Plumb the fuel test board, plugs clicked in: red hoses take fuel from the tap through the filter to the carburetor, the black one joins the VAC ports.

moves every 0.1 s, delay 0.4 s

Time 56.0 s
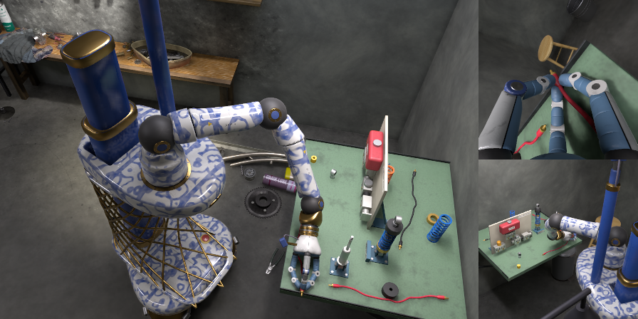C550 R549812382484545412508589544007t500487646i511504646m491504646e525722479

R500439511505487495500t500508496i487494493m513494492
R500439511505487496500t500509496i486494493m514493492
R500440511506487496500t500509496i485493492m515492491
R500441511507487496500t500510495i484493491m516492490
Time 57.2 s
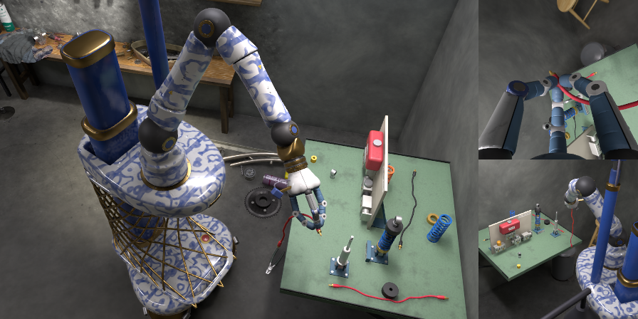C550 R553738396537564432493574566005t500490645i511504646m491504646e477649477

R509497554508483504500
R509506558508483505500
R509511558507483506500
R509512557506483506500
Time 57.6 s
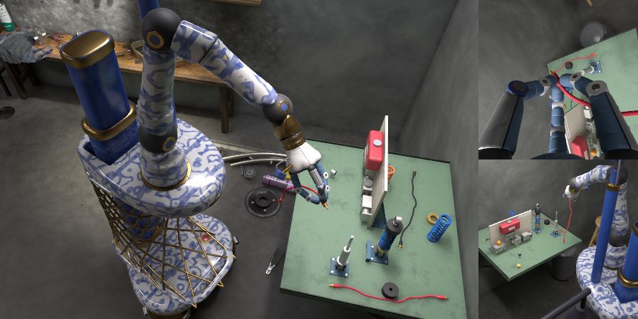C550 R555724406547570447479567571006t500489646i511505647m491505647e458640459

R509513557506484506500
R508513558506484507500
R508513557505484507500
R510515556504484506500
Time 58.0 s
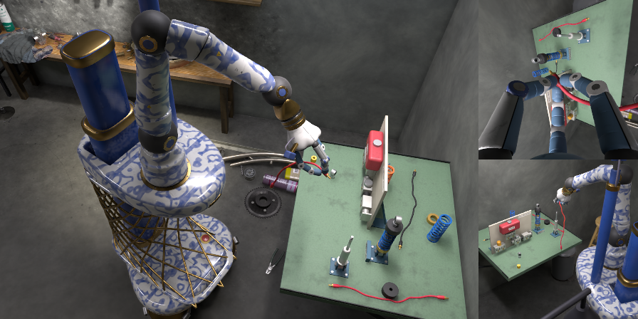C550 R558726430553578467457558569006t500489646i511505647m491505647e453639455

R512523553503484504500e520507524
R514532547502486500500e524510526
R515541532501490494500e527511524
R516548515500494489500e531514522
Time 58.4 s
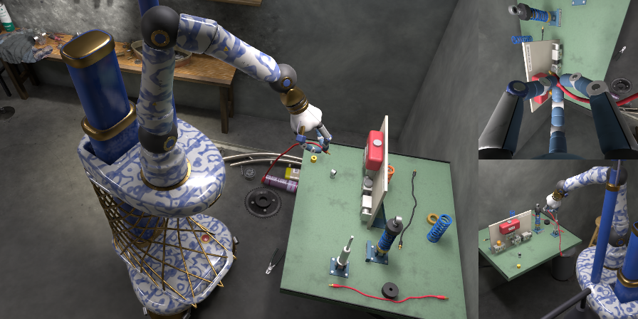C550 R562731455551585485436549560006t500489646i511505647m491505647e457640461

R516551504499497487500
R515551500499498486500
R515551499499499485500e544530526
R516552499499499484500
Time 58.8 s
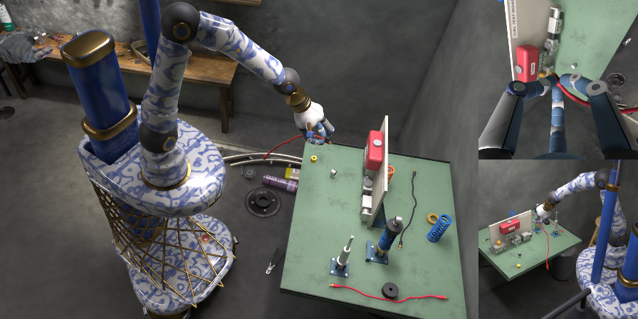C550 R569748472557582495429552548006t500489646i511505647m491505647e470645474

R517553498498499484500
R516554499498499484500
R517555498498500484500
R518556498498500484500
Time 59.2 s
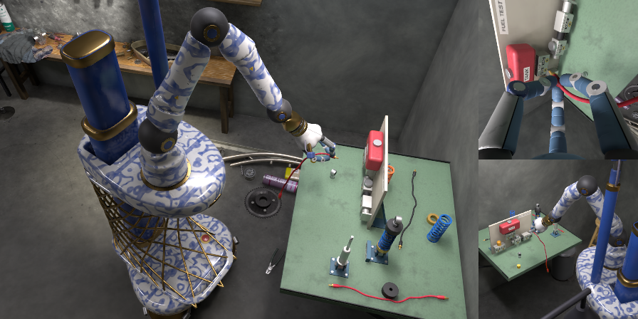C550 R575767472571570495439565545006t500489646i511505647m491505647e483653482

R522554497497499485500
R524549495498500487500
R520535495499500491500
R515522495500500495500
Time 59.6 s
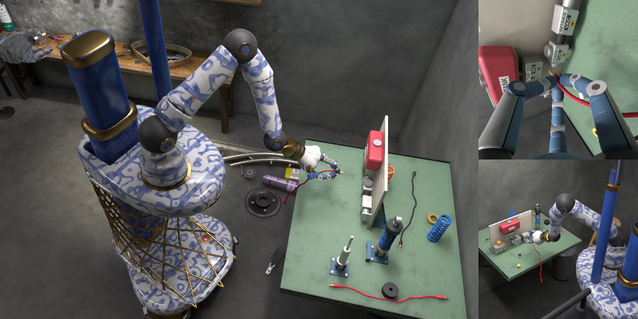C550 R585791472587549493458581541006t500489646i511505647m491505647e506686499

R508510497t500505497i490496495m510495495
R503504498t500506497i489495494m511494494
Rt500507497i487495494m512494494
Rt500506497i488495494m511494494
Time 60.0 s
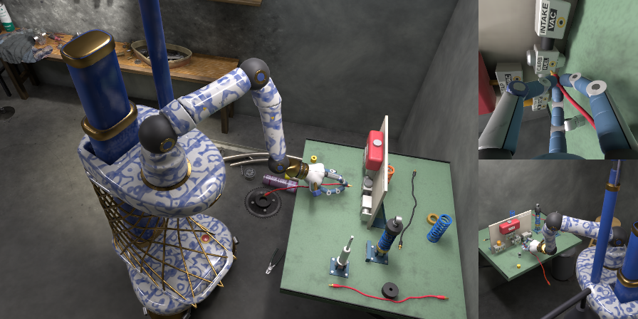C550 R594806470593537492469587539006t500489646i511505647m491505647e513709501

Rt500503498i491497496m508496496
Rt500504498
hold
Ri490496495m509496495
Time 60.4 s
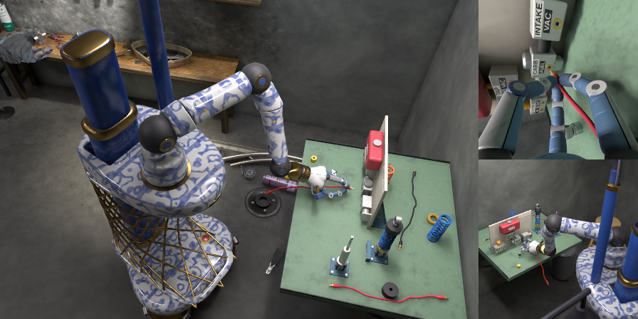C550 R594807469593536492469587540005t500490646i511504647m491504647e514710501

hold
R503500500500499502500i491497496
R508500501501497506500
R512499501502497509500
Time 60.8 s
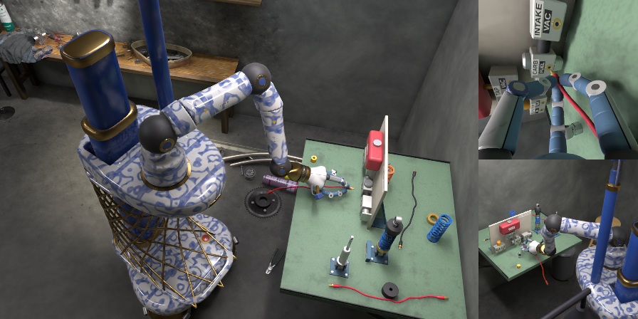C550 R594807469593536492469587540006t500490646i511504647m491504647e514710501

R513499501502496510500
R510499500502497507500
R505499500501498504500
hold
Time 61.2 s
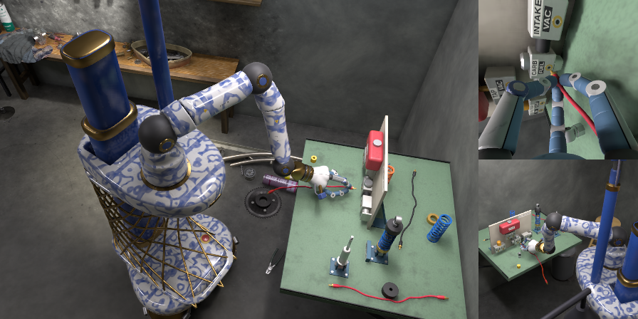C550 R597807470590543496462583540006t500490646i511504647m491504647e515707498

hold
hold
hold
hold
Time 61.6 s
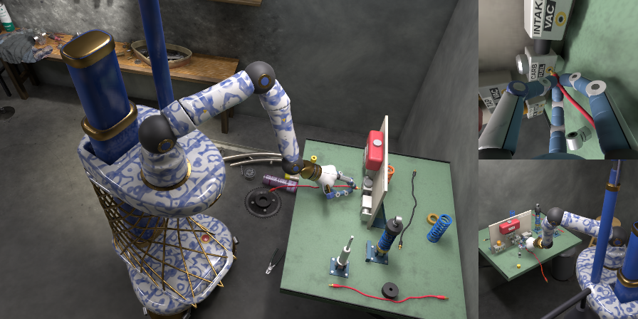C550 R600807470587549499455580540006t500490646i511504647m491504647e516703494

R501500500
R503500500500501500500
R504500499
R504499499
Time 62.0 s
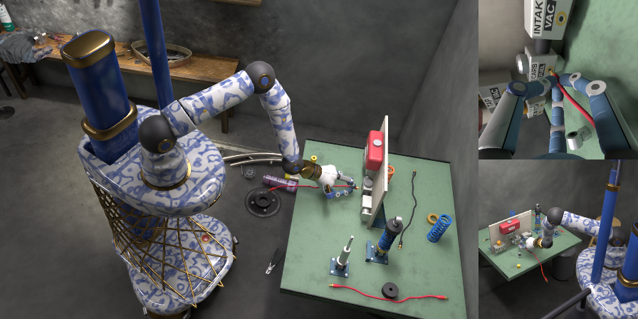C550 R600807470587549499455580540006t500490646i511504647m491504647e516703494

R503499499
R504500499
R508500498
R512500496
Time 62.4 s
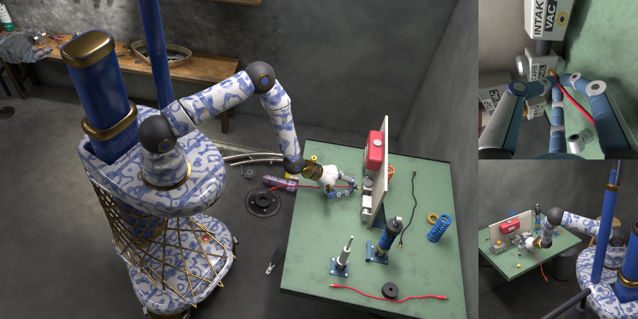C550 R601807470587550499455580540006t500490646i511505647m491505647e516704494

R511500497
Ri489494495m510493494
Rt500503499i488492494m512491494
Ri487492493m513491493
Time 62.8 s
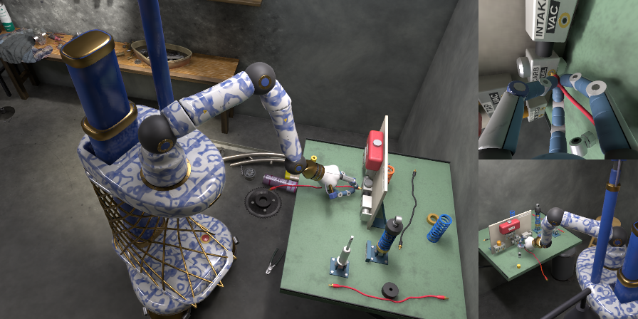C550 R603807470587550499455580540006t500491645i511506647m491506647e517704494

Rt500504498i486491492m514490492
R508499498t500505498i485490492m515489491
R511498497t500505497i484490491m516489490
R514497496t500506497i483489490m517488489
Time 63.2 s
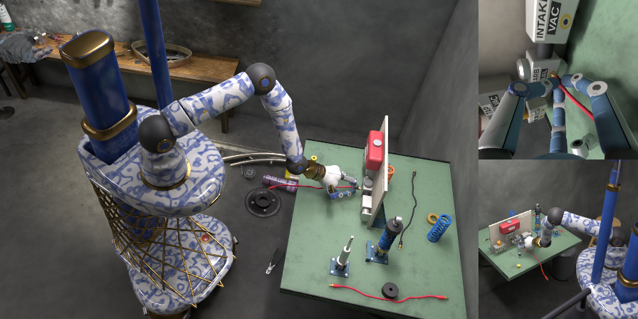C550 R603807470587550499455579540006t500493644i511507647m491508647e517704493

R514497496t500506497i482488489m518487489
Rt500504498i481491489m519491489
Rt500504498i481492489m519493489
Rt500505497i481493488m520493487
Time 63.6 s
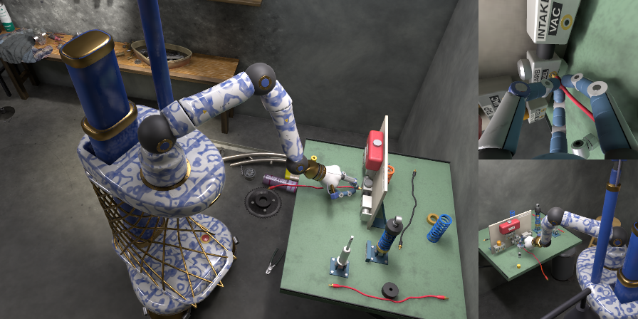C550 R604807470587550499455580540003t500495643i511506647m490506647e517704493

Rm520492487
R502500500t500499500i487496493m514496492
R501500500t500489503i499503498m501503498e501499497
R500500500t500482505i508508501m491509501
Rt500483505i509509501m491509501
Rt500487504i509509502m491509501
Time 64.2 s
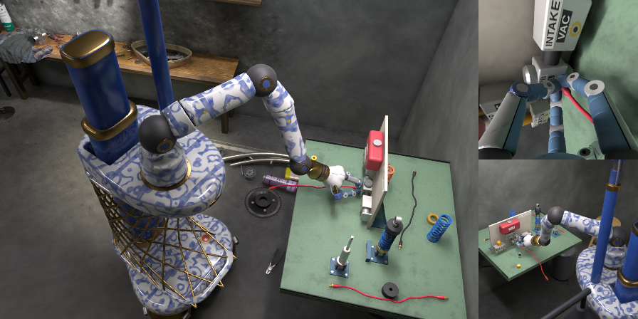C550 R606806469587550499455580540000t500497642i509501645m491501646e518704492

Rt500487504i505505501
Rt500486504i502502500m498502500
Rt500485505
R502499499t500490505i498499500m502499500
